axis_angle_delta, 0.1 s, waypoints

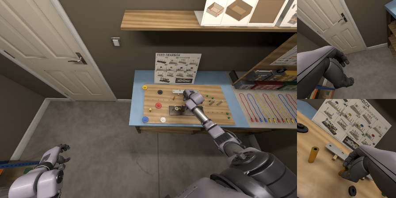R 452 -560 50, 9 -5 -100, 86 -50 10, 13, tips 15 33 125, 22 63 125, 5 60 125, -12 60 122, -31 61 109. L 441 389 206, 0 0 -100, -100 0 0, 44, tips 15 -18 124, 23 -76 126, 5 -76 125, -13 -76 122, -34 -77 109. Base. Head -29 62. Camera 216 -32 871, 41 -23 -88, -49 -87 0

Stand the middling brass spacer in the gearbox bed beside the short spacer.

right position: 0.0 0.0 0.0; rotation: 0.96 -0.22 -0.16 0.6; gripper: 0.0; thumb: 0.0 0.1 -0.1; index: 0.0 -0.6 0.0; middle: 0.0 -0.1 -0.1; ring: 0.1 -0.8 0.0; little: 0.1 -0.7 0.0
left position: 0.1 0.0 0.0; rotation: 0.16 0.50 0.85 0.2; gripper: 4.4; thumb: 0.0 0.1 0.0; index: 0.0 0.0 0.0; middle: 0.0 0.0 0.0; ring: 0.0 0.0 0.0; little: 0.0 0.0 0.0
base: 0.0 0.0 0.0
head: 0.1 -0.1
